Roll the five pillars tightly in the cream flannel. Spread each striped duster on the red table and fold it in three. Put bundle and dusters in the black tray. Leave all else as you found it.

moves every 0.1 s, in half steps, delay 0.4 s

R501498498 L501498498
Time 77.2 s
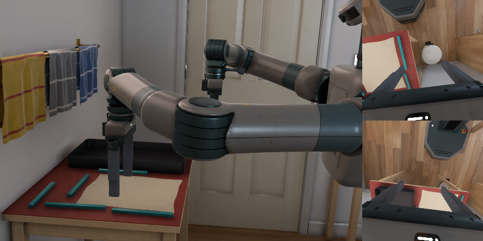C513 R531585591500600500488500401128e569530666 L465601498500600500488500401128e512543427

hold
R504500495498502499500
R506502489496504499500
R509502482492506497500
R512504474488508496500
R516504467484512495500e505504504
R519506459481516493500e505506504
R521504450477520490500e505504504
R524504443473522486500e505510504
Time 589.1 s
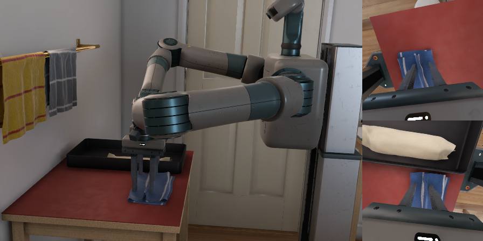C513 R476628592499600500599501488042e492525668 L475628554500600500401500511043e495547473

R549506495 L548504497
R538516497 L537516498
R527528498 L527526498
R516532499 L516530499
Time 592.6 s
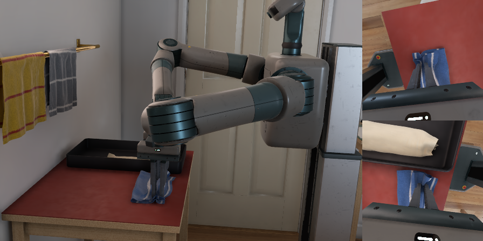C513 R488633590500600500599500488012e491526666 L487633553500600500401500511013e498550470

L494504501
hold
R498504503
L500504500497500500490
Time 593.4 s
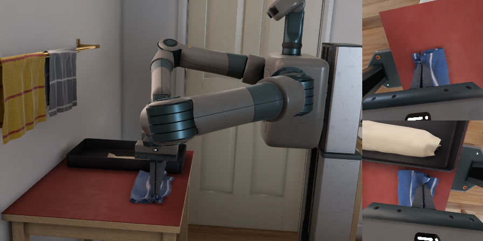C513 R487633590500600500599500488004e491526666 L485633553500600500401500512003e497550470

hold
hold
R499498504 L499496502
R498492503 L496490502
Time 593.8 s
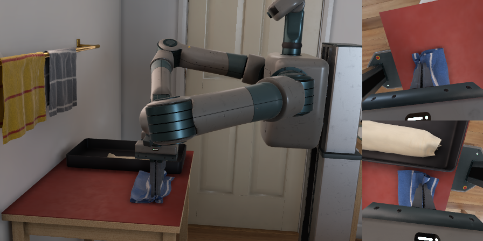C513 R486633590500600500599500488004e491526666 L485633553500600500401500512003e497550471

R495482504 L493480502
R493470502 L493470502
R493464502 L493464502
R492462504 L490462503
R490464503 L490462503
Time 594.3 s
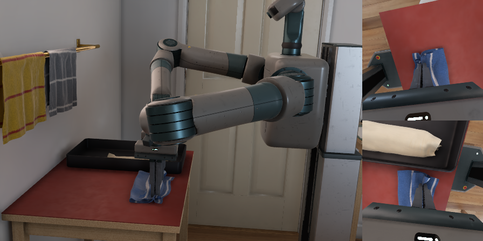C513 R486632590500600500599500488003e491526666 L485632553500600500401500512003e497550471

R490464503 L490464503
R493470502 L493470502
R496476502 L495476504
L498484503
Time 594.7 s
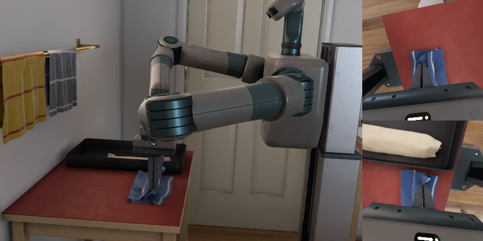C513 R485627591499600500599501488003e492523667 L483627553500600500401500512003e497547471

hold
hold
R502498501
hold
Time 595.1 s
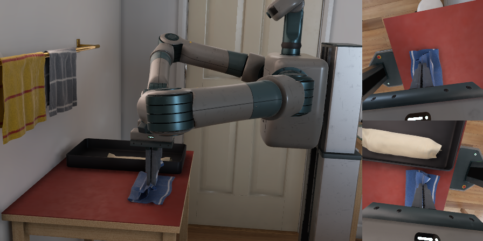C513 R483622591500600500599500488003e493521668 L481622553500600500401500512003e497544471

hold
R496492502 L496494502
R489486501 L489488501
R480480503e502492504 L480480503
R475474503e502492504 L473474502
R469472504e502492504 L469470504
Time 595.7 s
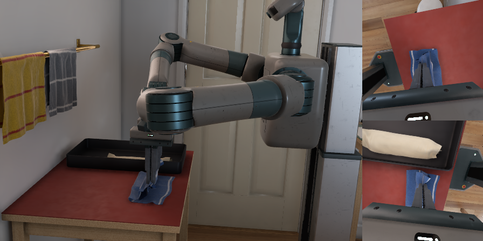C513 R483622591500600500599500488003e493520668 L481621553500600500401500512003e497544471

R469470504e502492504 L468468503
R468470503e502494501 L466468504
R469468504e503490502 L468468503
R468468503 L468468503
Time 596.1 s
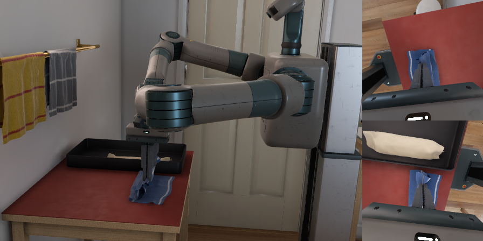C513 R479618591500600500599500488003e493518668 L477618554500600500401500512003e496542472

R468468503 L468468503
R473474502 L475474503
R480480503 L480480503
R490488503 L490486503
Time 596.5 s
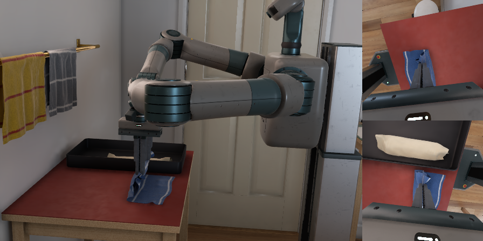C513 R474614591500600500599500488003e493517669 L472614554500600500401500512003e495540473

R496492502499500502500 L496492502
hold
hold
hold
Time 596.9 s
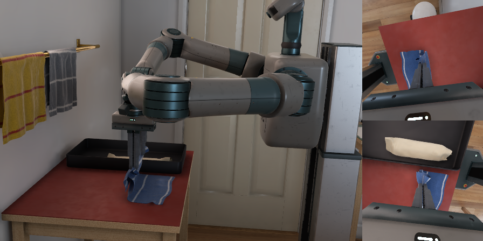C513 R469610591500600500599500488003e494516669 L467609554500600500401500512003e494538474

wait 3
R506490502 L504488501
R510480500 L508478499
R514464498 L514464498
R517456498 L517456498e505472496
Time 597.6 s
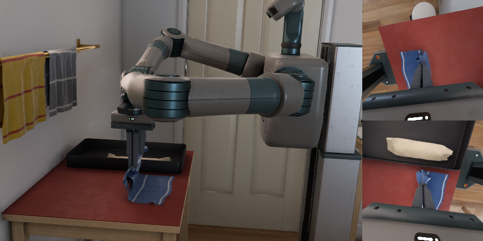C513 R469609591499600500599501488003e494516669 L467609554500600500401500512003e494537474

R516456499 L517458498e505474496
R513466500 L514466498
R510480500 L508478499
L504488501
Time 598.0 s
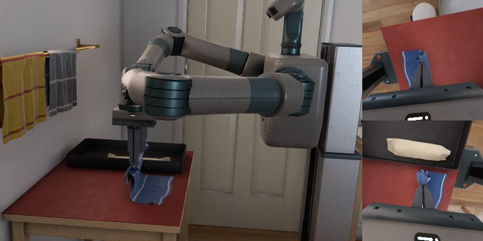C513 R470606591499600500599501488003e494514669 L468606554500600500401500512003e495536474

hold
R502496501
hold
hold
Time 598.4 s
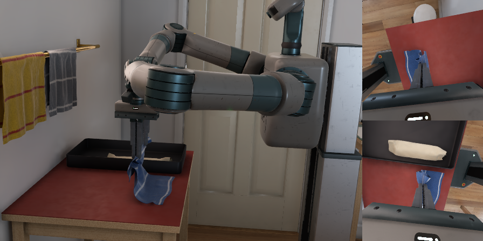C513 R472601591499600500599501488003e496511670 L469601553500600500401500512003e496532473

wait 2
R498506503 L499506502
R493514502 L493514502
R486526505e493518492 L488524503
R482532504 L482532504
R482538504 L480538503
R485540503 L480540503
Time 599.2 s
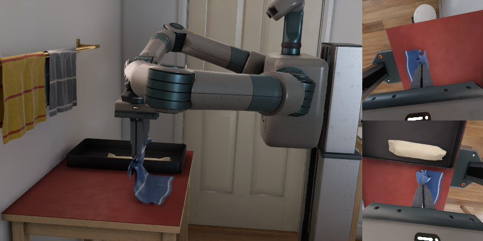C513 R471601591499600500599501488003e495511670 L469601553500600500401500512003e496533473

R499534502 L488538503
R516526499 L498534503
R531518499 L514524501
R541514496 L531516499
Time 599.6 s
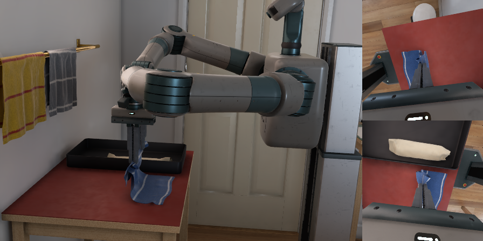C513 R468607591499600500599501488003e494515669 L466607554500600500401500512003e495536474

R545514497 L541512496
R545516497e498504496 L545514497
R545520497e498504496 L545518497
R541524496e498506493 L542520497
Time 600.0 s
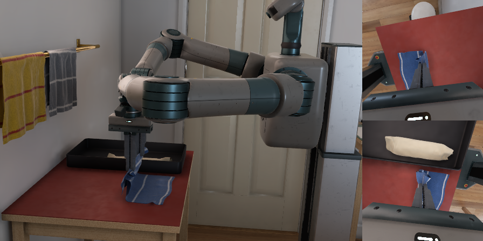C513 R470611591499600500599501488003e494516668 L465612554500600500401500512003e494539474

R538526497 L541524496
R538530497 L538528497
R534534499 L535532497
R531536499 L531534499
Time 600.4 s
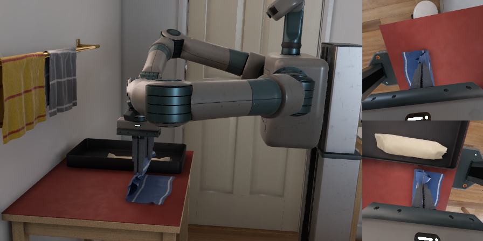C513 R477614590499600500599501488003e494516668 L472615553500600500401500512003e496540472

R526538500 L528536499e502514497
R524540498 L524540498e502518497
R518544499 L518542499
R514544501 L516542499
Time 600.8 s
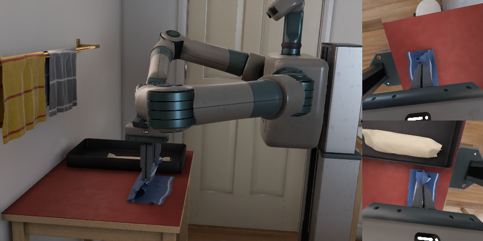C513 R483620589499600500599501488003e493519667 L479620552500600500401500512003e497544470

R510536500 L512536501
R507528501e495520494 L509526502
R504516501e496512495 L504514501
Re498504496
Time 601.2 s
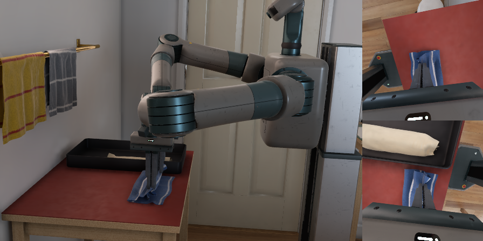C513 R486627589499600500599501488003e492523665 L482627552500600500401500512003e498547470

L502504501
hold
hold
hold
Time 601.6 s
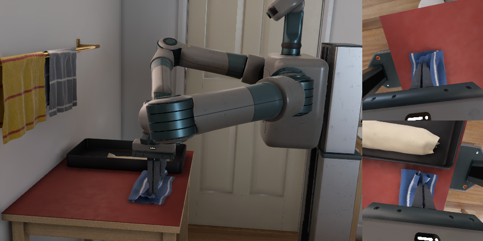C513 R487631589499600500599501488003e491525664 L483631552500600500401500512003e498549470

hold
R503500502
R503502502 L502504501
hold
